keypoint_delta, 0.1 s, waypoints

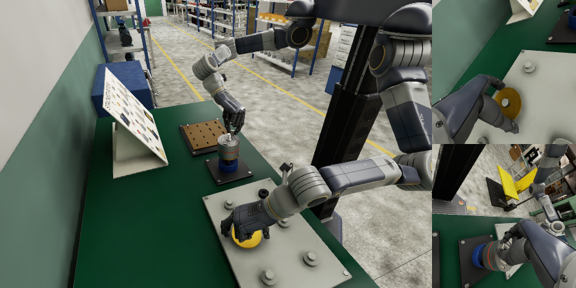R 55 419 679, -7 97 -21, 91 -2 -41, 2, tips 15 35 124, 16 59 125, 7 45 62, -10 43 56, -22 41 51. L 78 543 352, 1 100 0, 99 -1 -14, 92, tips 15 6 125, 24 -100 126, 6 -100 125, -10 -40 66, -21 -39 60. Base. Camera 564, -1 58 82, 100 1 0

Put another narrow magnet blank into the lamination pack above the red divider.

R500502500504500498496500502t501513495i502488496r500499500l500500500 L500500500495500501504500499t500500500i500500500m500500500r500500500l499500500 B500500500
